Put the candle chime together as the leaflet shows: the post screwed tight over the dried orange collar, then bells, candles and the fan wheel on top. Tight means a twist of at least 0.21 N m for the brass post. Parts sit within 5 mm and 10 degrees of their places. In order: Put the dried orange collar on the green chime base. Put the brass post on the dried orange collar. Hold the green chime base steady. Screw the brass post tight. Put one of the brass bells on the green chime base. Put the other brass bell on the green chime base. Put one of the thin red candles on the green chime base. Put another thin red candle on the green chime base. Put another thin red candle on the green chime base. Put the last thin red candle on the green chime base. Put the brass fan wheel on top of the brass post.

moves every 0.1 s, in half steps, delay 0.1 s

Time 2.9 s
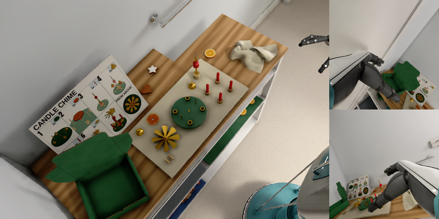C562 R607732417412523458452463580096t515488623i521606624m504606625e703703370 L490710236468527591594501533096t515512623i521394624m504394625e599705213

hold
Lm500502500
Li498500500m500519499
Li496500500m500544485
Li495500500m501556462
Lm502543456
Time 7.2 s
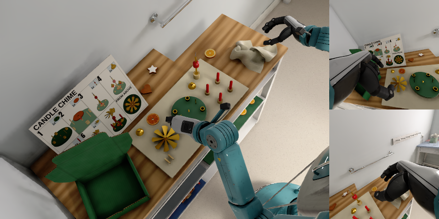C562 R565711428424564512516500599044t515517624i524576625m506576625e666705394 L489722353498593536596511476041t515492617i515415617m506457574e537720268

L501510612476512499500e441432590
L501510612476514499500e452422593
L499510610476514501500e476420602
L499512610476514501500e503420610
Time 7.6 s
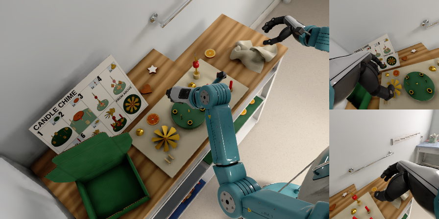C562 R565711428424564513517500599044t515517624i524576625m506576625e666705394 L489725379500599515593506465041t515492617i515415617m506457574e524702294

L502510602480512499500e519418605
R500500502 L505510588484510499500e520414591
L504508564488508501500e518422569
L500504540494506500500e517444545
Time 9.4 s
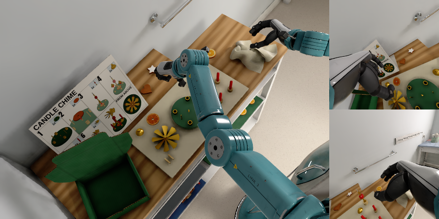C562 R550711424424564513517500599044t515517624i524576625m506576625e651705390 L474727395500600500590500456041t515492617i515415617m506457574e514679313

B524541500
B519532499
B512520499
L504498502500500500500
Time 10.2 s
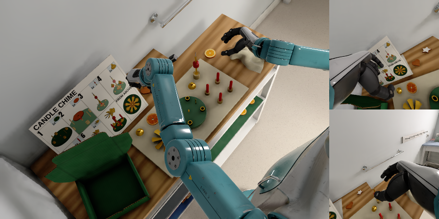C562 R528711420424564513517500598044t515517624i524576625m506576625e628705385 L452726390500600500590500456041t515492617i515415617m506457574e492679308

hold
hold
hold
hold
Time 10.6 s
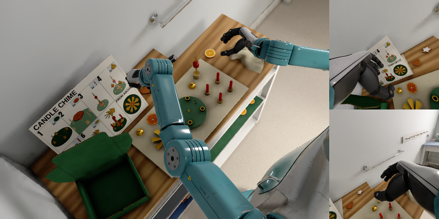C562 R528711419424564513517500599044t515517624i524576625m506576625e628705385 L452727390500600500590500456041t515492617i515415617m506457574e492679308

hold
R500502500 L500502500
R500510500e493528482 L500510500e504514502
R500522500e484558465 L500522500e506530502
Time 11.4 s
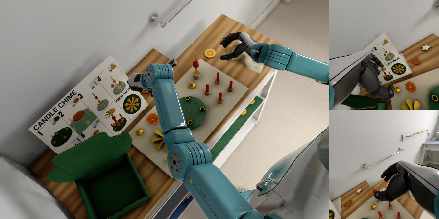C562 R527718419424564513517500599044t515517624i524576625m506576625e625719377 L451734390500600500590500456041t515492617i515415617m506457574e493688309

R500546500e484564471 L500546500e502552502
R500542500e483560477 L500542500e500552502
R500542500e483558477 L500542500e500552502
R500542500e483556477 L500542500e500552502
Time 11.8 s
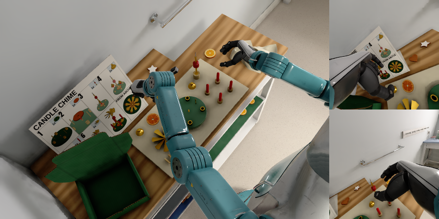C562 R527729419424564513517500599044t515517624i524576625m506576625e622733370 L452744390500600500590500456041t515492617i515415617m506457574e494700309

R500540500e481556477 L500542500e500552502
R500538500e481556479 L500540500e500552502
R500540500e478556475 L500540500e500552502
R498542500e476556471 L500540500e502552502
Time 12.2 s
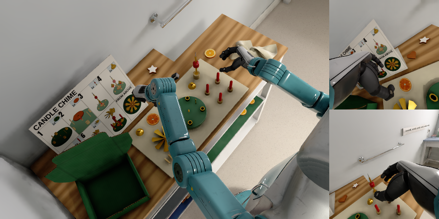C562 R527738419424564513517500599044t515517624i524576625m506576625e617748364 L451754390500600500590500456041t515492617i515415617m506457574e494714309

R500540500e472556468 L500540500e504554504
R500532500e468554470 L500532500e504554504
R500520498e464546472 L500520500e502544504
Re470526476 L500506500e504522504
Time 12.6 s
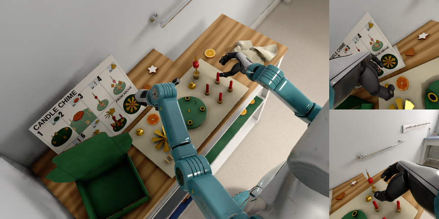C562 R528745419424564513517500599044t515517624i524576625m506576625e612757359 L451761390500600500590500456041t515492617i515415617m506457574e494722309

hold
hold
hold
hold
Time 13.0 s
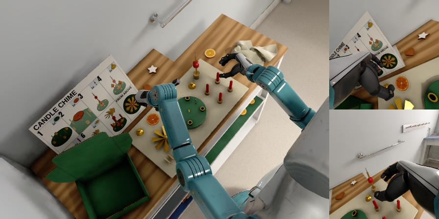C562 R527746419424564513517500599044t515517624i524576625m506576625e609760356 L452762390500600500590500456041t515492617i515415617m506457574e495725310

L500518500
L500536498e489504491
L500564498e483504487
L498584498e483502489
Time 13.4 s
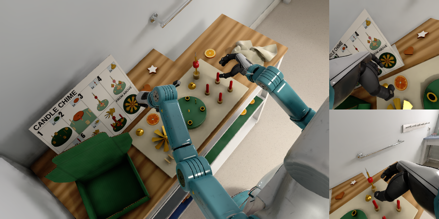C562 R527746419424564513517500599044t515517624i524576625m506576625e609760356 L452767390500600500590500456041t515492617i515415617m506457574e493725309

L498584498e492500495
L498568498e496496500
L500546498e500494504
L500530498e502494504
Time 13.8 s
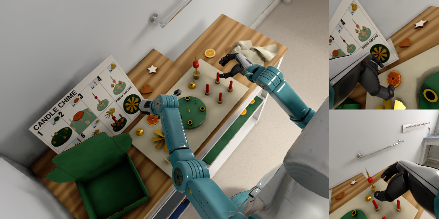C562 R527746419424564513517500599044t515517624i524576625m506576625e609760356 L451783390500600499590500456041t515492617i515415617m506457574e492725309

L500518500e500496504
L500512502e500496504
L500508502e498496502
Le498496502
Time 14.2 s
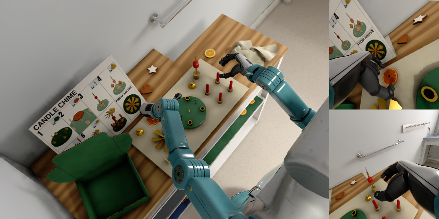C562 R527746419424564513517500599044t515517624i524576625m506576625e609760356 L451787390500600500590500456041t515492617i515415617m506457574e492724309

hold
hold
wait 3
L498502498
L498506498500498500500
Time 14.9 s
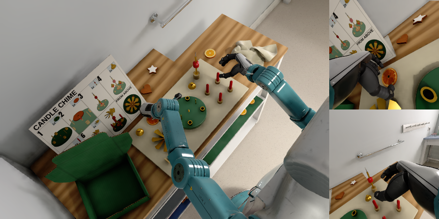C562 R527746419424564513517500599044t515517624i524576625m506576625e609760356 L451787390500600500590500456041t515492617i515415617m506457574e492723309

L498508500
L500508502
L502508500e496496500
L500508500e496494498
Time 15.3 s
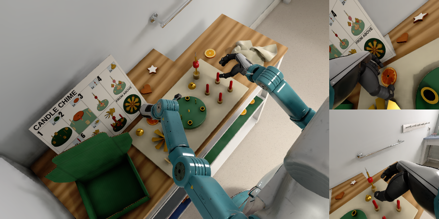C562 R527746419424564513517500599044t515517624i524576625m506576625e609760356 L451789390500600500590500457041t515492617i515415617m506457574e493723310

L498506500e500492502
L500506500e502496502
L502506500e502496502
L500506500e502494502
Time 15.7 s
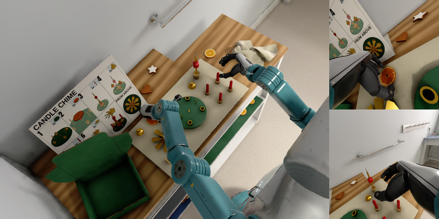C562 R527746419424564513517500599044t515517624i524576625m506576625e609760356 L451790390500600500590500457041t515492617i515415617m506457574e493722311

L500506500e502496502
L500508500e504496502
L500500500e498502498
Le498506494
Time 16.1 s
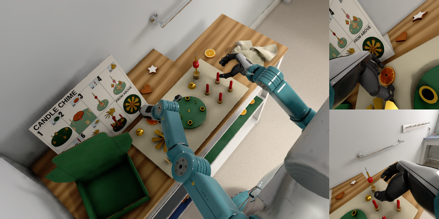C562 R528746419424564513517500599044t515517624i524576625m506576625e609760356 L451790390500600500590500457041t515492617i515415617m506457574e493721312

hold
hold
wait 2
L500504500
L500506500t500497497i500503497
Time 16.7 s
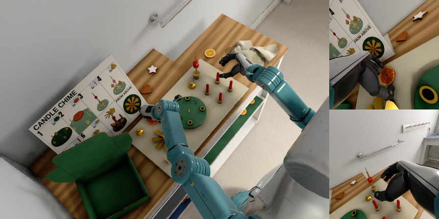C562 R527746419424564513517500599044t515517624i524576625m506576625e609760356 L451790390500600500590500457041t515492617i515415617m506457574e493721311

L500510500t500495500i500505500m500500499
L500510500t501489499i501511499m500500497
L498510498t502482497i502517496
L498514498t503473493i503524492m500500497e502494502
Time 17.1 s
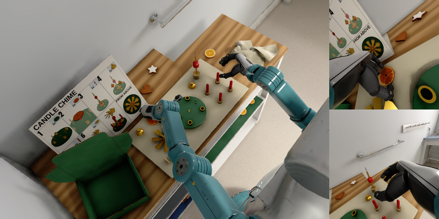C562 R528746419424564513517500599044t515517624i524576625m506576625e609760356 L452790390500600500590500457036t514490616i516422616m506457573e494721312

Lt503477495i502515495m500500497e500494502
Lt503478495i502515494m500500497
Li503516494m500500497
Li502517493m500500497
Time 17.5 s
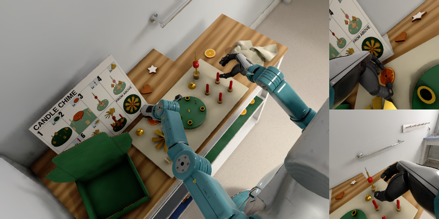C562 R528746419424564513517500599044t515517624i524576625m506576625e609760356 L451791390500600500590500457029t515485614i516426615m506457569e493720313

Lt502479495i502517493m500500497
L498512496
Lt502478494m500500497
hold
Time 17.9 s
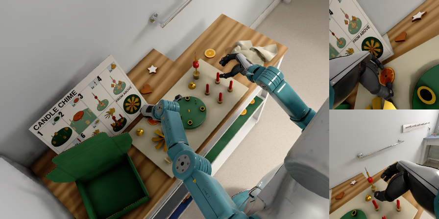C562 R528746419424564513517500599044t515517624i524576625m506576625e609760356 L451791390500600500590500456029t515486613i516426614m506457566e493720313

hold
L498500496i503517493m500499499
L498486496500500500500
L500462500e459490479
L508444505500502500500e459474485
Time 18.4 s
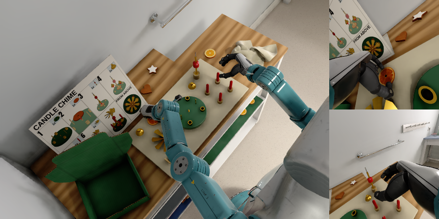C562 R527746419424564513517500599044t515517624i524576625m506576625e609760356 L451790390500600500590500457029t515485613i516425613m506456563e491721311

L525450518500508500500e480472501
L544464535500514500500e507474518
L565478548500518500500e532478532
L579488551498522498500e546486535
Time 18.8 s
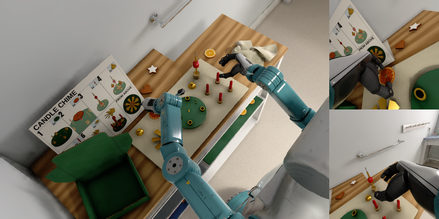C562 R527746419424564513517500599044t515517624i524576625m506576625e609760356 L456780394500600501588501452029t515485613i516425613m506456563e487715310

L586494537500524498500e527500518
L589498516500524500500e498512494
L590500490500524500500e472520474
L588502472500524500500
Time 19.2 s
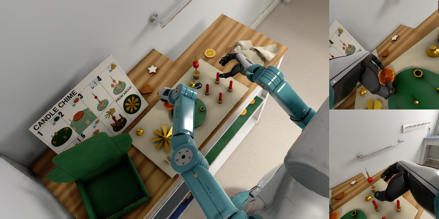C562 R527746419424564513517500599044t515517624i524576625m506576625e609760356 L474778402500600500578500438029t515485613i516425613m506456563e492715314

L576502467500522500500
L558506472500518498500
L533506484500512498500
L516508493498508498500
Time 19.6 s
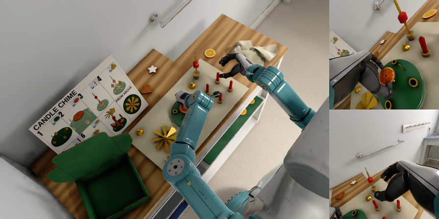C562 R527746419424564513517500599044t515517624i524576625m506576625e609760356 L491779396500600501567501426029t515485613i516425613m506456563e485720307

L506508498498506500500
L502508500500504500500
hold
L498504500500502500500
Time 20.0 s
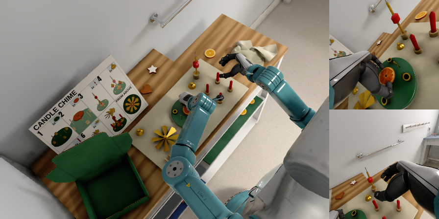C562 R527746419424564513517500599044t515517624i524576625m506576625e609760356 L492780395500600500564500423029t515485613i516425613m506456563e485720307

hold
hold
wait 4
L496502502
L494504502
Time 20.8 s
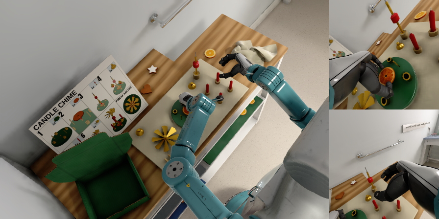C562 R527746419424564513517500599044t515517624i524576625m506576625e609760356 L492781395500600500563500423029t515485613i516425613m506456563e485720307

L498508500
L500510500
L500512500
L500512500t501480494i503518492m500499499
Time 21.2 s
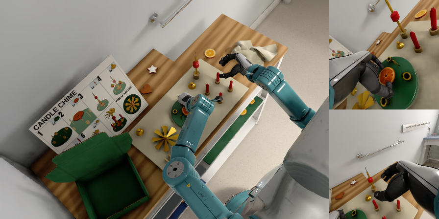C562 R527746419424564513517500599044t515517624i524576625m506576625e609760356 L491783395500600500563500423029t515485613i516425613m506456563e486721307

L500512500
L500512500
L500510500
L500508500
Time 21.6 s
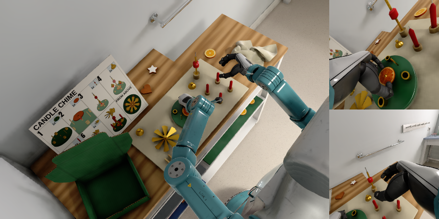C562 R527746419424564513517500599044t515517624i524576625m506576625e609760356 L491785395500600500563500423030t515485613i517425613m506455562e487722307

L500506500
hold
hold
Lt501490498i501510497
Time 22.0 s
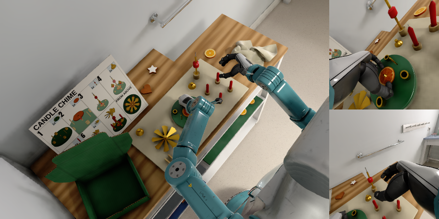C562 R527746419424564513517500599044t515517624i524576625m506576625e609760356 L491786395500600500563500423030t515484613i517425613m506455562e487723307

Lt500500501i500501500
Lt500501502i500499502
Li500498503
Lt499503504i500498505
Lt499502503i500498504
Lt499502503i500499503
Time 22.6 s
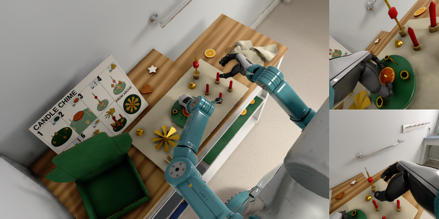C562 R527746419424564513517500599044t515517624i524576625m506576625e609760356 L491786395500600500563500423032t514486615i517423616m506455562e487722307

Lt500501502i500498502
Lt499502502i500498502
L500504498t499503502
L498502498
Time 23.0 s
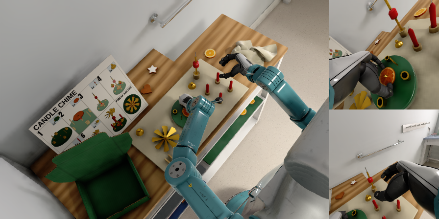C562 R528746419424564513517500599044t515517624i524576625m506576625e609760356 L491785396500600500563500423032t514486617i517423619m506455562e487722307

L498498498t500504501
L498496498
hold
L500498500t501500500i500499499m500501502
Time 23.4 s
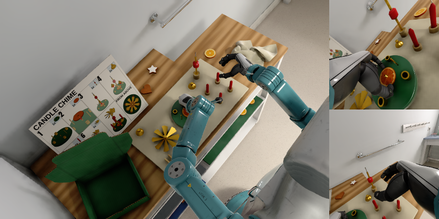C562 R527746419424564513517500599044t515517624i524576625m506576625e609760356 L491784395500600500563500423037t514490619i517421620m506455562e486722307

Lt500500499i499497499m500501505
Lt500501499i499495499m500501506
L500498500t501502498i499495499m500500506
R496498502502494498500e509494515 L500490500m500500506
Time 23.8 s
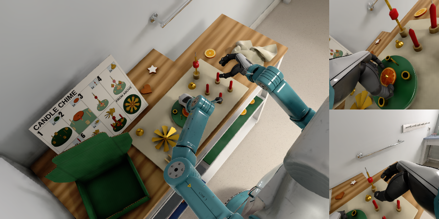C562 R527746419424564513517500599044t515517624i524576625m506576625e609760356 L491784395500600500563500423037t514490618i516419619m506456567e486722306

R493496508504488494500e516490535 L500476500i499498499m500500505
R487494515507480490500e515484549 L500460500502500498500m500501504
R483494517511472485500 L498452496504500496500
R481492519513468483500 L489458489507498492500
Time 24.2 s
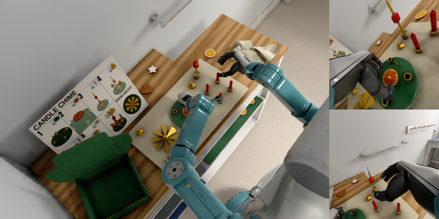C562 R526746421426567509509496600044t515517624i524576625m506576625e611758362 L491780395500600501563500423041t515491617i515415618m506456573e485720306

R479490519513468481500 L483474481513496485500
R479490519513468481500 L478490475521494479500
R477490519511466483500 L476498471524492474500
R479490519511466483500 L474502468526492472500
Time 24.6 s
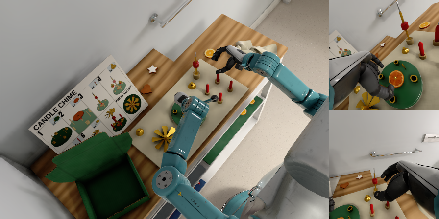C562 R522744424435576500485487598044t515517624i524576625m506576625e612753374 L488773392510599511565502424040t515491617i515415618m506457574e477721298

R479490519513466483500 L474504468526494472500
R479490519513468483500 L474506468526494472500
R477490519513468483500 L474504468526492472500
R477490519513468483500 L474504468526492472500
